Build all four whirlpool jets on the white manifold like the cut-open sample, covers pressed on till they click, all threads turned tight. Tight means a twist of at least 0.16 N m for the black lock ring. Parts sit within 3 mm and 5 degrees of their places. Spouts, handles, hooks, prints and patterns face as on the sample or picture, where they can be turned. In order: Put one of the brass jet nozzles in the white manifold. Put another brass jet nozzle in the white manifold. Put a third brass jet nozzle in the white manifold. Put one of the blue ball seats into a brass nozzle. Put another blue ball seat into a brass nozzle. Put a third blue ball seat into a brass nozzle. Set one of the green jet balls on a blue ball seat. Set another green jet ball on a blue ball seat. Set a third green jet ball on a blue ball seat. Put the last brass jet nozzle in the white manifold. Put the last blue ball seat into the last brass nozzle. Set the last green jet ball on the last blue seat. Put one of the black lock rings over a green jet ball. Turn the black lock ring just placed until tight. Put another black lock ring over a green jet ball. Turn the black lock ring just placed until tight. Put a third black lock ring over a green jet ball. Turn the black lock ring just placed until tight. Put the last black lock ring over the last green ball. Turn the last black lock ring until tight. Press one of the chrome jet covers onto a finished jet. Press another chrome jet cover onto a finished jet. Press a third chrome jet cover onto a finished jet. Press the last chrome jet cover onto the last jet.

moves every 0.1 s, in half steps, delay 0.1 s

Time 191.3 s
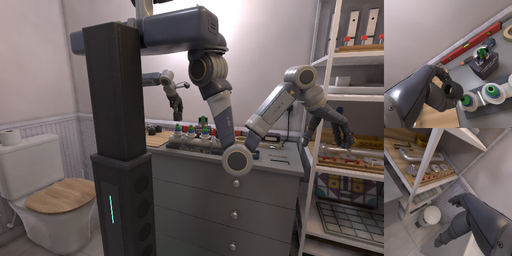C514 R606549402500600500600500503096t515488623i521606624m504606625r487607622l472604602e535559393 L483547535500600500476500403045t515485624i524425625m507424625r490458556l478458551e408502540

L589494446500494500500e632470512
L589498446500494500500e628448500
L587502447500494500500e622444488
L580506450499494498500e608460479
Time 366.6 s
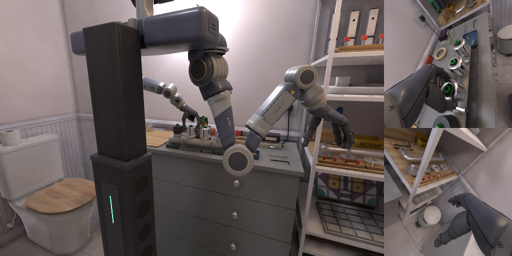C514 R607549402499600500600501503096t515488623i521606624m504606625r487607622l472604602e535559393 L498564523500600500403500476053t515489625i524422625m506421625r490456555l477458550e398493538

Lm500505499r500501502l501501502
Lt500493500i499503500m500504500
L498492501t500498500i500501500m500502500r500499500l500499500
Lt500501500i500499500m500500499r500499499l500499499
Lt500502500i500498500m500498500r500499498
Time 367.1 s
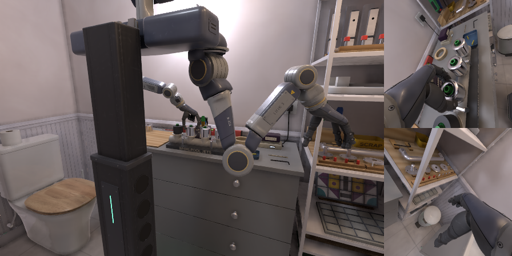C514 R606549402500600500600500503096t515488623i521606624m504606625r487607622l472604602e535559393 L498563523500600500403500476055t515490625i524421626m507420626r490457556l478458551e398492538

Lt500503500i500497500m500497500r500500499
Lt500504500i500496500m500496500
L496498497t500510500i500488500m500489500r500502503l501502503
L496486500t500507500r500502506l501503505e499482498
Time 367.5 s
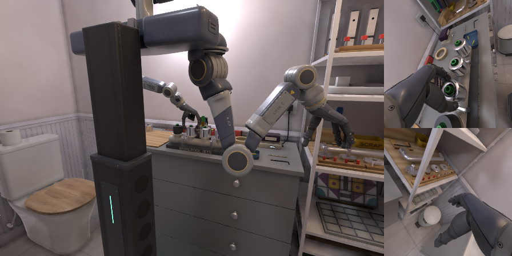C514 R606549402500600500600500503096t515488623i521606624m504606625r487607622l472604602e535559393 L497563524500600500403500476063t515494625i524416626m507416626r490457556l478458551e398492538

L492474506500496500500t500504500i499493500r500501504l500501503e490474498
L474462524500488500500r500503504l501501505e472468489
L456456545500478500500t500499500r500502504e452464480
L440464562500476500500l501501504e438468471
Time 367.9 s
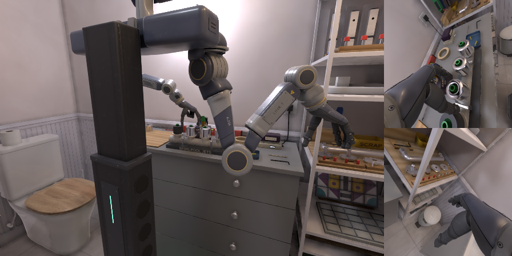C514 R606549402499600500600501503096t515488623i521606624m504606625r487607622l472604602e535558393 L494556528500600500405500470078t515500625i524407626m507408626r490460562l478461557e392485536

L432478573500476500500r500500502e435478466
L428490579500474500500r500500502l500500501e439486464
L428500579500474500500e449492465
L428504579500474500500r500499501e454496467
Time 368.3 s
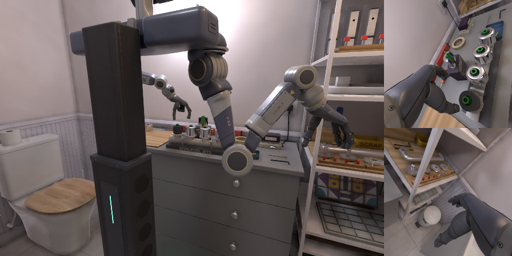C514 R606549402500600500600500503096t515488623i521606624m504606625r487607622l472604602e535559393 L479552544500600500412500452077t515499625i524407626m507408626r490461565l479461559e378481528

L428508579500476500500e460500469
L428512579500476500500e469506475
L428514579503474501500e470508477
L427516577503474501500e477508480
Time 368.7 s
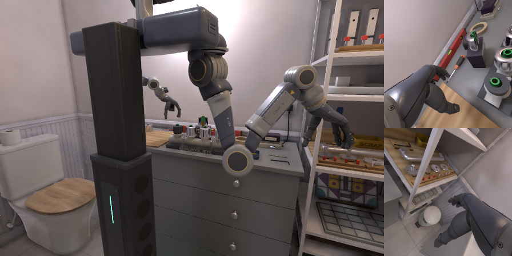C514 R606549402500600500600500503096t515488623i521606624m504606625r487607622l472604602e535559393 L465554560500600499422500438077t515499625i524407626m507408626r490460566l479461559e372481523

L429518576500476500500e481514485
L432520577500476500500e489516492
L432522577501474502500e494518496
L429522576501474502500e497520499
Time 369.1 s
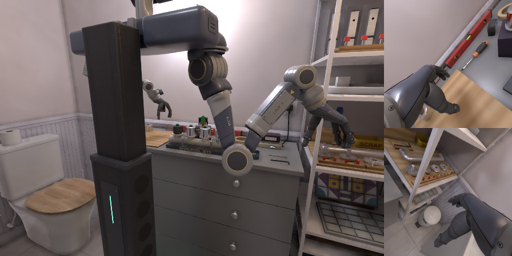C514 R606549402500600500600500503096t515488623i521606624m504606625r487607622l472604602e535558393 L447559580500600500437500422077t515499625i524407626m507408626r490460566l479461559e367485519

L429524576500474500500e502522504
L431526576502474499500e505522506
L432526575503476501500e511524512
L432528575501476502500e517530516
